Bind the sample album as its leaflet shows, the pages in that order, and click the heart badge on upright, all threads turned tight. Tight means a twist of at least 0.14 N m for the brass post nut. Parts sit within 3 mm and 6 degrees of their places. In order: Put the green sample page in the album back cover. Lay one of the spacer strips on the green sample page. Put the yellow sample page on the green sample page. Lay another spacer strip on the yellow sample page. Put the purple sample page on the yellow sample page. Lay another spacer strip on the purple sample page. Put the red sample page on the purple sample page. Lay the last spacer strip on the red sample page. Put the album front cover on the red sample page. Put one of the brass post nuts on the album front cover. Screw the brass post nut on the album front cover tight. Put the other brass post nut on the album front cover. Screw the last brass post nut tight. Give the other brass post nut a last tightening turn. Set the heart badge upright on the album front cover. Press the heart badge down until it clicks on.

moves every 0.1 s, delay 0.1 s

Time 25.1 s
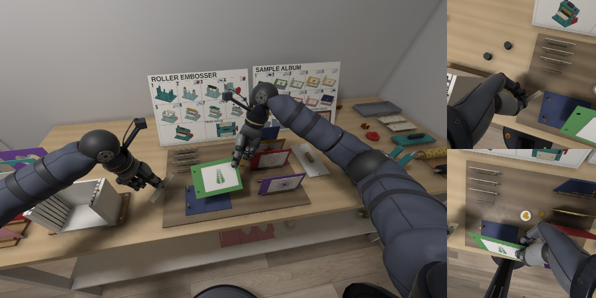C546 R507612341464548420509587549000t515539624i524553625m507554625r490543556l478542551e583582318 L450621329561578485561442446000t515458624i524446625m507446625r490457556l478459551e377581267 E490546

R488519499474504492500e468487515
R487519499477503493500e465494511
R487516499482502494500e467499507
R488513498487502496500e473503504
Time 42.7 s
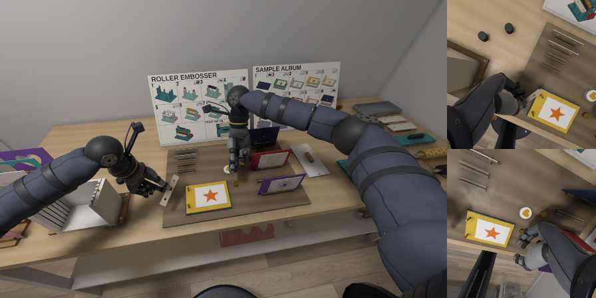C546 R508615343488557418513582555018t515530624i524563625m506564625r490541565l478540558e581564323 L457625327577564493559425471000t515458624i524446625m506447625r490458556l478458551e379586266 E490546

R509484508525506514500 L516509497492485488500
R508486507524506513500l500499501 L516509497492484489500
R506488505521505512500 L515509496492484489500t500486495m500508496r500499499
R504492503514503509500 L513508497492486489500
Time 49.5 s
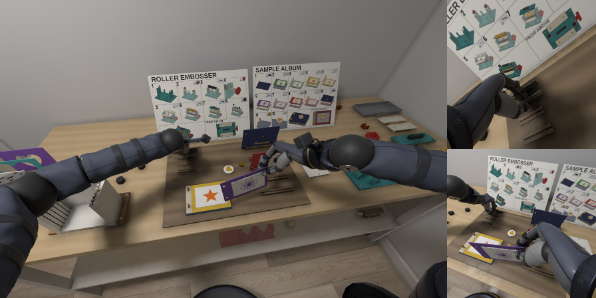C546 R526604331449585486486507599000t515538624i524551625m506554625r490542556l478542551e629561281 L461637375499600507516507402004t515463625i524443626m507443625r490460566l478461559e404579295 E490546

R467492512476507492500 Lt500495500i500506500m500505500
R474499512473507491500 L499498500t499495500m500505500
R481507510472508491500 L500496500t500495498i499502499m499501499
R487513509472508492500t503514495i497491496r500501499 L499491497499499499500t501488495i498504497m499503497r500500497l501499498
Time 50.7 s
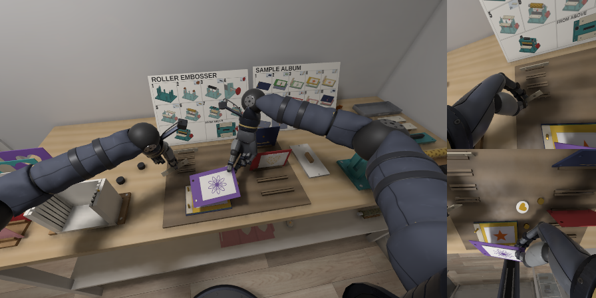C546 R504617340456537418531592525000t515538624i524551625m506554625r490543556l478542551e581570322 L454626348535593488552470420000t515458624i523446625m506446625r490460559l479460554e387578282 E490546

R484518504482506494500 L486491453486479482500r500499498l500499498
R488513502488503496500 L487492458487481485500
R494505501 L490493466489485488500r500499498l500499498e480497474
L495496478493491492500
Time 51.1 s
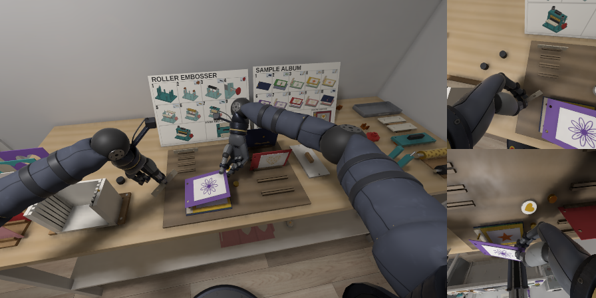C546 R499622341454524415538592505000t515538624i524551625m506554625r490543556l478542551e569574324 L450622330558580486561445443000t515458624i523446625m506446625r490459557l478459552e378578269 E490546

L499498491497496496500
R501500500500501500500 Lr499498499
L499500500499500500500
R500500500
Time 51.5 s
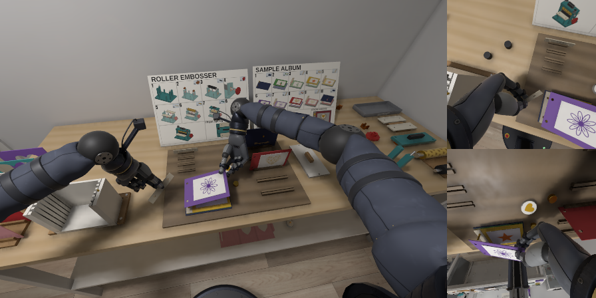C546 R499622341453524415538592505000t515538624i524551625m506554625r490543556l478542551e569574324 L450621328561578486561442447000t515458624i523446625m506446625r490457556l478458551e376578267 E490546

L500500500
R500502500499499500500
R499506500497498500500
R498509500497497500500
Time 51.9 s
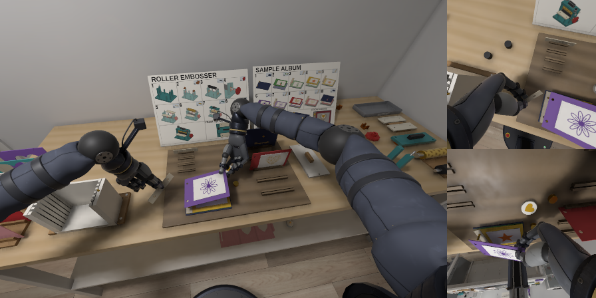C546 R499623341454522414538592504000t515538624i524551625m506554625r490543556l478542551e567575325 L449621328561578485561442447000t515458624i523446625m506446625r489457556l478458551e376578267 E490546

R499508501498498500500
R499508500498499500500
R500509500
R500508500
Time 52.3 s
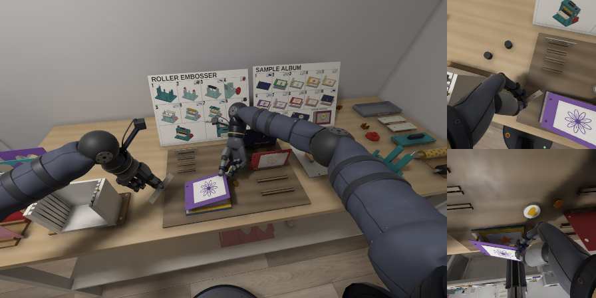C546 R499627341456520412538593502000t515538624i524551625m506554625r490543556l478542551e564577324 L450621328561578485561442447000t515458624i523446625m506446625r489457556l478458551e376578267 E490546

R500505500
R500503500
Lt501486495
hold
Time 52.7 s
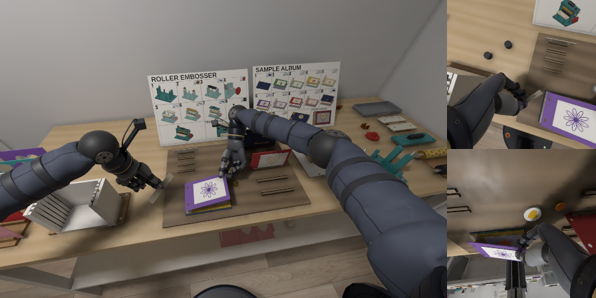C546 R499628341456520412538593502000t514538624i524551625m506554625r490543556l478542551e563578324 L450621328561578485561442447000t515458624i523446625m506446625r489457556l478458551e376578267 E490546

hold
R499500500501500497500
R499500500502499495500t503510497i498493497m499495497
R499500499502499495500t501503499i499498499m500498499
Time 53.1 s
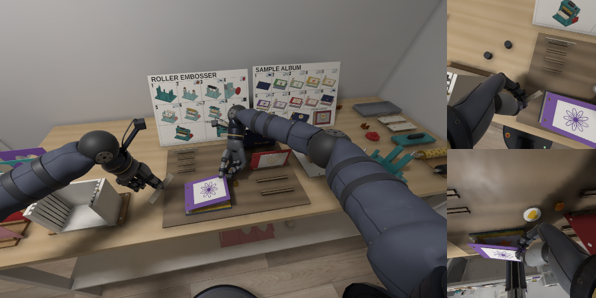C546 R499629341457523412541591504000t514538624i524551625m506554625r490543556l478542551e563577324 L450621328561578485561442447000t515458624i523446625m506446625r489457556l478458551e376578267 E490546

Rt500499500i500501500m500501500e498495502
R501501499501496501500t500498500i500503500m500502500
R504500499502492503500t501497500i500504500m500503500
R507500498503488505500t501496500i500504500m500504500
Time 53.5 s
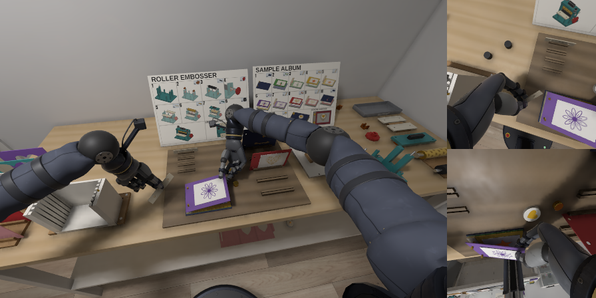C546 R500629341463525411541591508004t514536624i524553625m506557625r490543556l478542551e562576325 L450621328561578485561442447000t515458624i523446625m506446625r489457556l478458551e376578267 E490546

R509500497503485507500t501496500i500508500m500505500r500498504l500499504
R510501497504483507500t500498500r500499503l500499503
R510501497504483507500r500498507l501498506 L501500500500499500500
R510500497504483507500r500499504l500499503 L503502499498496497500
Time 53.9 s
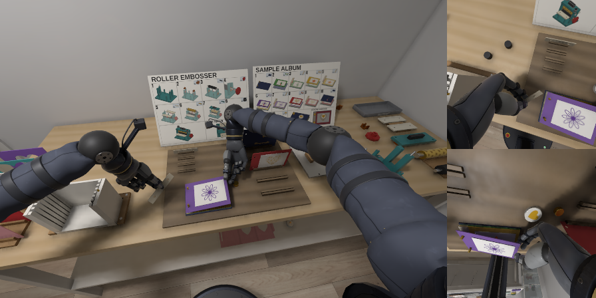C546 R504629340482527405528594521014t515532624i524561625m506562625r490541560l478540555e563575325 L450621328561578486562442447000t515458624i523446625m506446625r489457556l478458551e376578267 E490546

R510499497504483507500l500500503 L507504498496493494500
R508494499505487505500r500500502l500500502 L511506498494489492500
R504486501507492504500t500498501i500502501m500501500r500500502 L514509498493486490500
R500474505511499502500r500500502e516479502 L515509497492484488500
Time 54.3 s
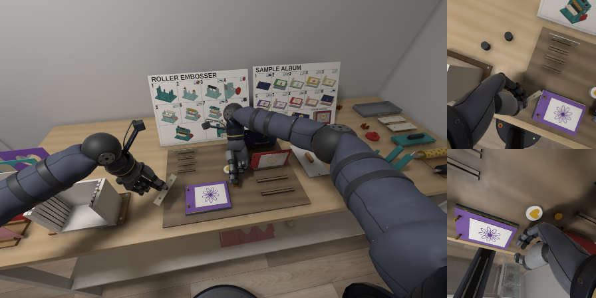C546 R508627339498534406515593533015t514532624i524562625m506562626r490540564l478539558e566573325 L454624327572569490561431462000t515458624i523446625m506446625r489457556l478458551e377581267 E490546

R498465508515504501500i500501500m500501500r500500502l501500501 L515509497492484488500
R500467509519507505500t501500500 L515509496491484488500
R504474508522507510500 L515509496491484488500
R508479508524507513500 L516509497492485488500
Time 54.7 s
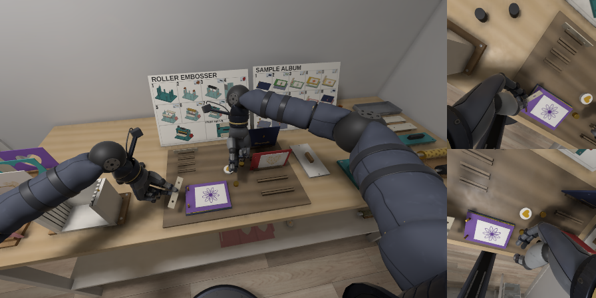C546 R508615343488557419512582556017t515531625i524563625m506563626r490540566l479539559e579563324 L461627326584554501554417486000t515458624i523446625m506446625r489457556l478458551e379587265 E490546

R509482508525507514500 L516509497492485489500
R508484507525506514500 L514509496492486490500
R507486506523505514500 L511507497494488491500
R505491504516504510500e527497484 L506503499497493494500
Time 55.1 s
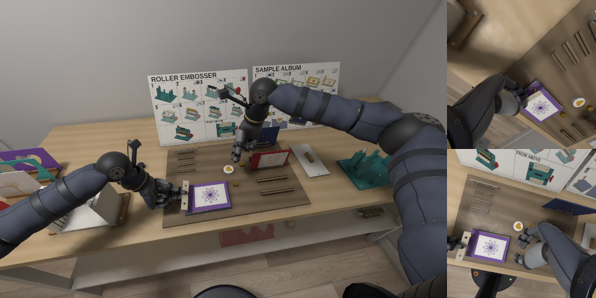C546 R511608348467578446504558581017t515531625i524563625m506563626r490540566l479539559e598561316 L467630326590542513542409505000t515458624i523446625m506446625r489457556l478458551e380592263 E490546

R503495502509503505500 L502501500
hold
R500500501501500501500
hold
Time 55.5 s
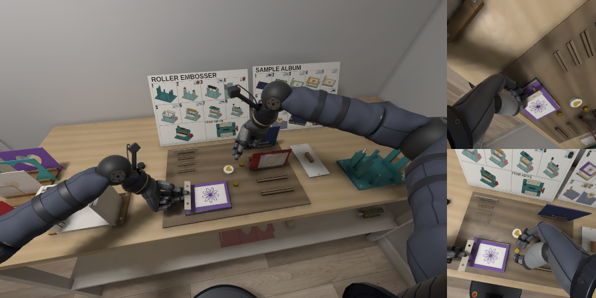C546 R511607348462580454503551586017t515531625i524563625m506563626r490540566l479539559e602561313 L468630326590540515540408507000t515458624i523446625m506446625r489457556l478458551e380592262 E490546

hold
hold
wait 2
R500501500
hold
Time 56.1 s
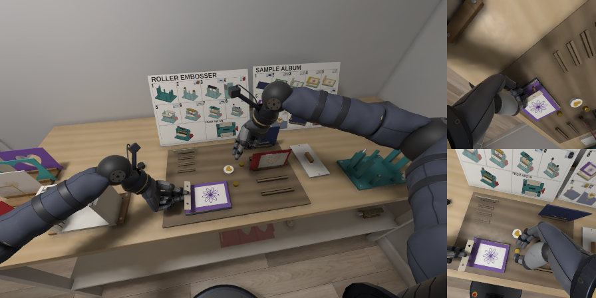C546 R511607348462580454503551586017t515531625i524563625m506563626r490540566l479539559e602561313 L468630326590540515540408507000t515458624i523446625m506446625r489457556l478458551e380592262 E490546

hold
hold
R512498503503499501500 L500502501499499500500
R526496507507498503500 L499505502
R540494511512497505500 L500506501500499500500
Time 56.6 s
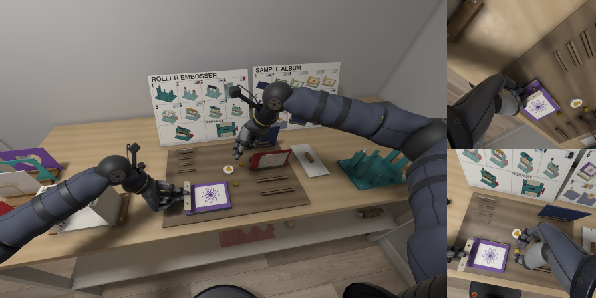C546 R515607350462581456501548587017t515531625i524563625m506563626r490540566l479539559e607561309 L468631326590540515540408508000t515458624i523446625m506446625r489457556l478458551e380593262 E490546

R549494513515496507500 L500506501500499499500
R553493514516496507500 L500506501
R553493514515496507500 L500507500500499500500
R553493514515496507500 L500505500
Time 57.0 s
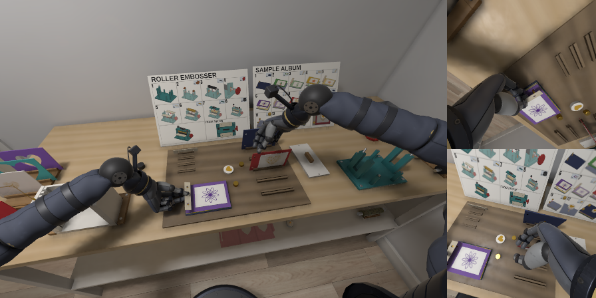C546 R535605356456585471493528596017t515531625i524563625m506563626r490540566l479539559e622561292 L468634327590539516539408508000t515458624i523446625m506446625r489457556l478458551e380594262 E490546

R552495515515496506500 L499503500
R545501512514496505500
R537510509511497505500
R527519506507498503500
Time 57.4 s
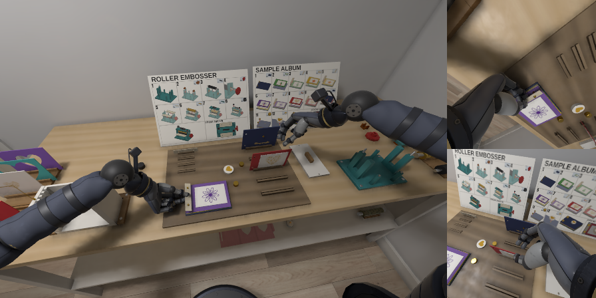C546 R555604362450586486485507599017t515531625i524563625m506563626r490540566l479539559e630560278 L467635327590540517539408508000t515459624i523446625m506446625r489457556l478458551e380594262 E490546

R519523504505499502500
R510517502
R505509500
hold
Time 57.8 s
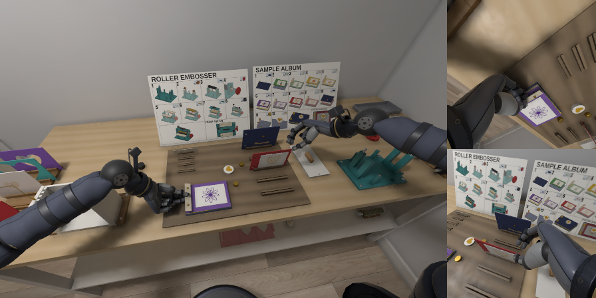C546 R562611364448585491484500599017t515531625i524563625m506563626r490540566l479539559e631561275 L467635327590540517539408508000t515459624i523446625m506446625r489457556l478458551e380594261 E490546

hold
hold
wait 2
R499499500
hold
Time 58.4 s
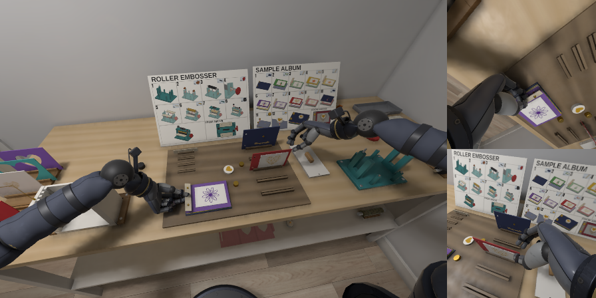C546 R563612364448585491484501599017t515531625i524563625m506563626r490540566l479539559e632561275 L468635327590540517539408508000t515459624i523446625m506446625r489457556l478458551e380594261 E490546

hold
hold
R498506500 Lt501493497i499504498m500504498
R497512499 L500499500t500501500i500501500m500501500
R495518499 Lt500501500i500498500m500498500
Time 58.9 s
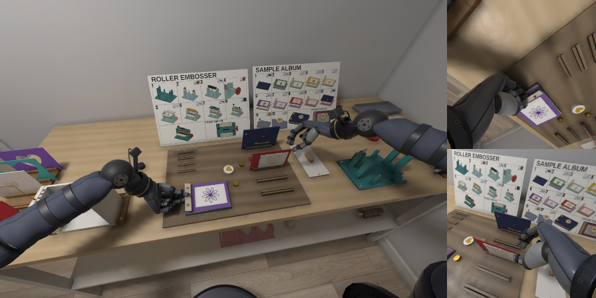C546 R562613364448585491484501599017t515531625i524563625m506563626r490540566l479539559e631561276 L468635327590540517539408508000t515459624i523446625m506446625r489457556l478458551e380594262 E490546

R494521499t500505500i500496500m500495500 L500498500t500502500i500497500m500497500
R494518499t500506500i500495500 L496498499t500503500i500496500m500496500
R496511499501500500500t500506500i500495500m500494500 L490496498t500506500i500495500m500494500r500501502l500501501
R498505499t500506500i500495500m500494500 L486490497m500496500r501504504l501502505e490489494
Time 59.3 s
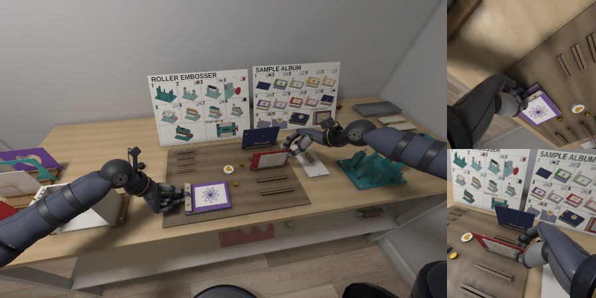C546 R560621363448585491484501599009t515535625i524559625m506559626r490540566l479539559e630563277 L466634326590540517539408509005t515462624i523443625m506443625r489457556l478458551e379593260 E490546

Rt500505500i500495500m500494500e500497501 L485483498500501501500r500501505l500501503
Rt500506500i500495500m500494500 L488480505502505503500r500501503l501501505
Rt500503499m500498499 L492481513505509507500r500499504l501501504
Rt501509497i499498499m499496497 L497487523508514512500
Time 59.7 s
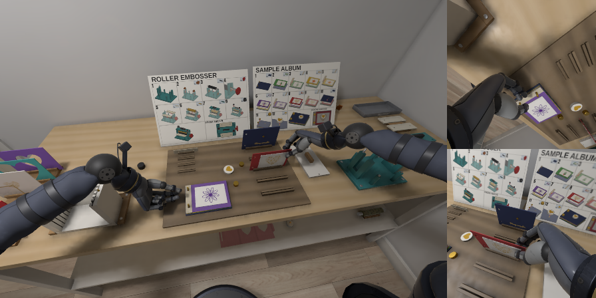C546 R560622363448585492484500599001t515538626i524554626m507554627r490540566l479539559e631563278 L461627327590542514542409505012t515467624i523440625m506439625r490459561l478460556e377588262 E490546

R500498500t501515494i498496497m499493495r500500497l500500497 L500493530511519515500r500499503l500501502
R500491500t502519493i498494497m499491495 L501497533512522517500r500500502l500500502
R499483500t502517493i498493497r500500497 L501498533513522518500
R493476498t502516494r500500497l501501498 L502497533513521518500r500501501
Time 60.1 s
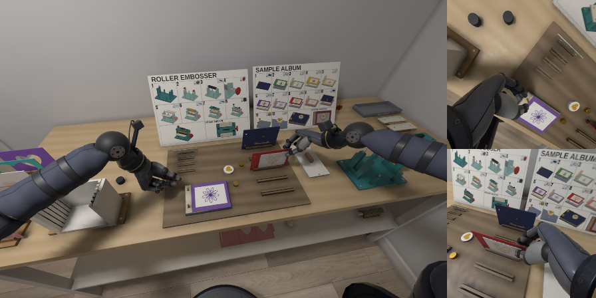C546 R559619363448585491484500599000t515540625i524554625m506554626r490540563l479540557e631562277 L460625339579561497558422476012t515467624i523440625m506439625r490459565l478461559e385584275 E490546

R485473497l501501498 L502497533513521518500r500501501
R472479495r500500497l500501498 L502497532513522518500
R463487494 L502497532513522517500
R468493495t501516494r500501497l500500498 L502498532513521517500
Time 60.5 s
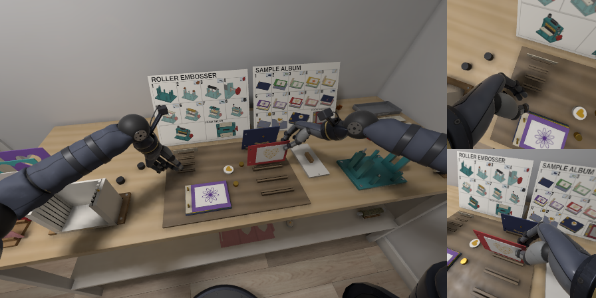C546 R551610362448585492484500599000t515540624i523555625m506554625r490540560l479541554e629561280 L460625353558580488562446443012t515467624i523440625m506439625r490460566l478461560e393579287 E490546

R481496497 L502498532513521517500e518487519
R492498498l500501498 L503498531513521518500e517486517
R498499499r499501498 L504498531513522518500e516488514
L503500530513522517500e515492512
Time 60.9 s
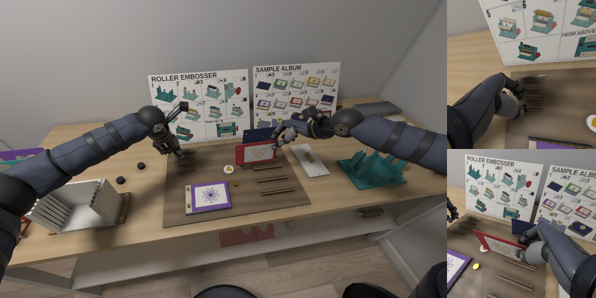C546 R543609360448585492484500599000t515540624i523555625m506554625r490541557l478541552e628562282 L460624367531594489550474418012t515467624i523440625m506439625r490460566l478461560e401574294 E490546

L502504529513521516500e513495509
Rr500502499l500500499 L502510528513520515500
L502514525512518514500
L502513516508512510500
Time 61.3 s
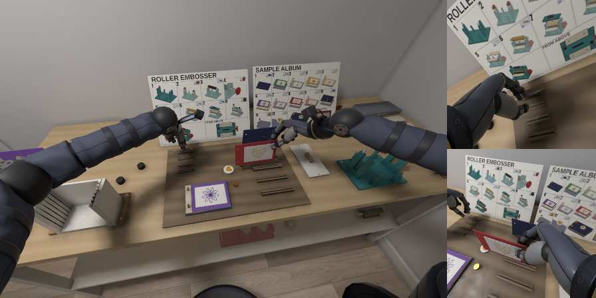C546 R544609360448585492484500599000t515540624i523555625m506554625r490543556l478542551e628562282 L460627380506600501525499403012t515467624i523440625m506439625r490460566l478461560e407573297 E490546

L501508509505507505500
hold
hold
L500500499500500500500
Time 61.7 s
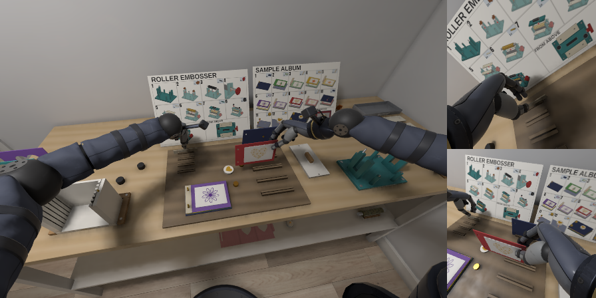C546 R543609360448585491484500599000t515540624i523555625m506554625r490543555l478542551e628562282 L460630384499600507516507401012t515467624i523440625m506439625r490460566l478461560e408574298 E490546

hold
R498500500 L501501500
R488498498 L500506500
R475495496 L500512499
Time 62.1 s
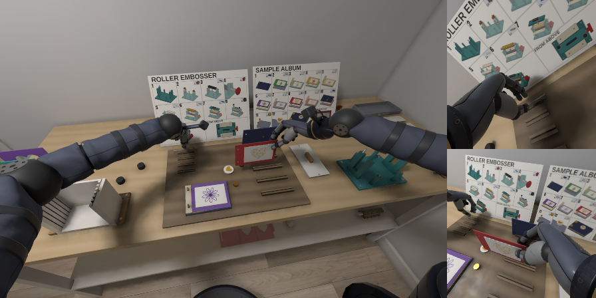C546 R543609360448585491484500599000t515540624i523555625m506554625r490543555l478542551e628563283 L460630384499600507516507401012t515467624i523440625m506439625r490460566l478461560e408574298 E490546

R462493494e488501521 L499516499
R453492491499500500500e483503527 L499517500t500496500i500504500m500504500
R454490489494501498500e479503531 L499512500t500495500i500505500
R460490486487502497500 L500505500t500495500i500505500m500505500
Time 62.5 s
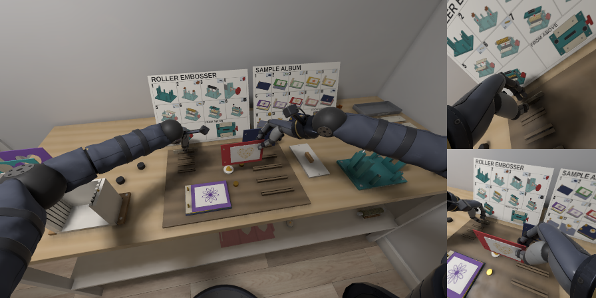C546 R526606357448585490484502599000t515540624i523555625m506554625r490543555l478542551e621564294 L460637383499600506516506401008t515465625i523441626m506441625r490460566l478461560e409577297 E490546

R468490484479503495500 Lt500495500i500506500m500505500
R475494484474503494500 Lt500495500i500506500m500505500
R481502488471503493500 L500498500t500495500m500505500
R486511491470504492500 L500495499t501494498i499503498m500502499l500500499
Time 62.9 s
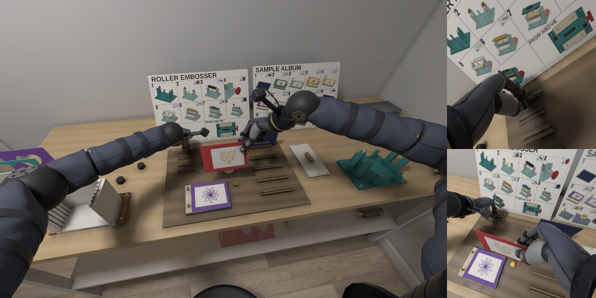C546 R513603350453581465489534594000t515540624i523555625m506554625r490543555l478542551e609562307 L460637383499600507516507401000t515461625i524447626m507446626r490460566l478461560e409577297 E490546

R489516493470504492500 L499488495499498499500t501488495i498505497m499504497r500500497l500500497
R490517493471504493500e469504521 L497482489497495496500t502483493i498507496m499505496l501500497
R490518493471504493500t500516494m500492496e468505519 L493482474493489491500t502485494m499506496r500500497e481490493
R490518493471504493500e468508517 L490486458489484487500t502485494i498509497m499508496r500500497l501499498
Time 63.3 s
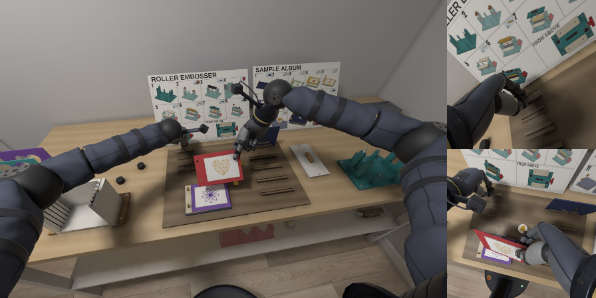C546 R509609345458564435500572570000t515540624i523555625m506554625r490543555l478542551e596564316 L459632380503600504521503402000t515459624i523447625m506446625r490460563l479461557e404575296 E490546

R489519493471503492500 L488489450488481484500l501500498
R489519492471503492500 L487490447487479483500r500500497l500500498
R488520492473504493500 L487491446486479483500m500507497r500500497l500500498
R488520492476504494500 L488491446485479483500
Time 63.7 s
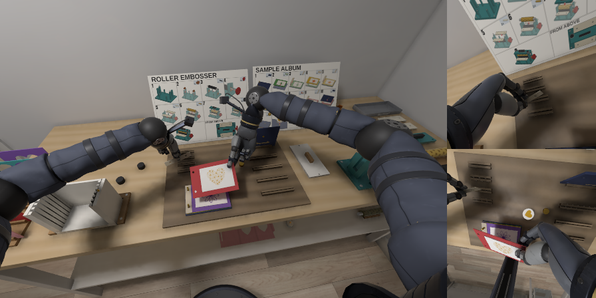C546 R504616342460535415513594533000t515540624i523555625m507554625r490543555l478542551e581571322 L455627358527596491546479414000t515459624i523447626m506447625r490460560l479460555e391576285 E490546

R487517492481502495500 L488491446485479483500r500499497l500499498e470501469
R488513493487501497500 L488491447486480483500e470499466
R493507496493501498500 L489493452488483485500
R498503498 L491494462490486488500r499499499l500499499
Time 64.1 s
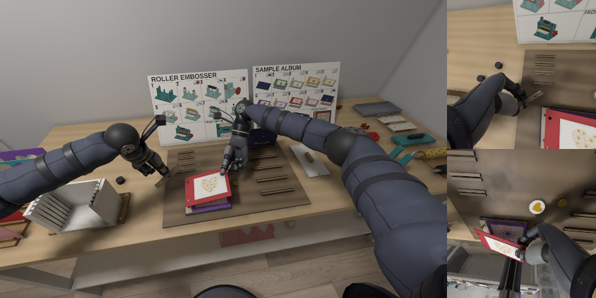C546 R499622339459515410519598508000t515540624i523555625m507554625r490543555l478542551e571576323 L451622336553584486560451437000t515459624i523447626m506447625r490459557l478459552e378576271 E490546

L496496478493492493500
hold
Lr500498499l500500499
hold
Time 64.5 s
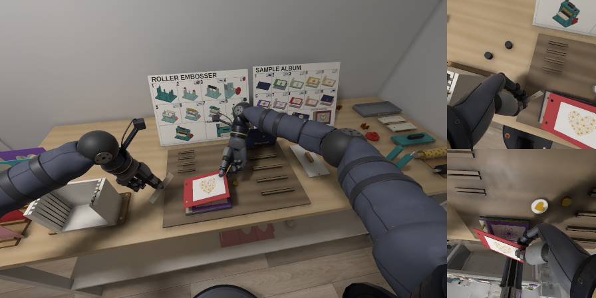C546 R499622338458515410520598507000t515540624i523555625m507554625r490543555l478542551e571576324 L450621328561578486561442447000t515459624i523447626m506447625r490458556l478458552e375576267 E490546

R500500500
R500503501500499500500
R500507502499498500500
R500509501
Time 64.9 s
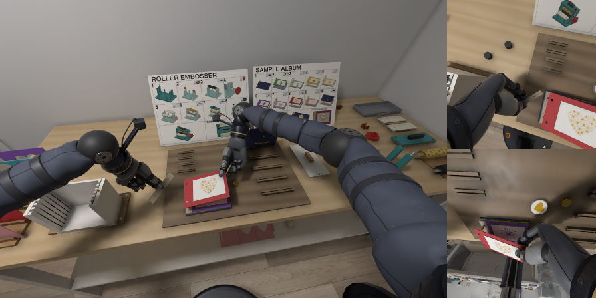C546 R499623339459515410520598507000t515540624i523555625m507554625r490543555l478542551e569577324 L450621328561578485561442447000t515459624i523447626m506447625r490457556l478459551e375576267 E490546

R500508501499499500500
R500508501
R500509500500499500500
R500507500
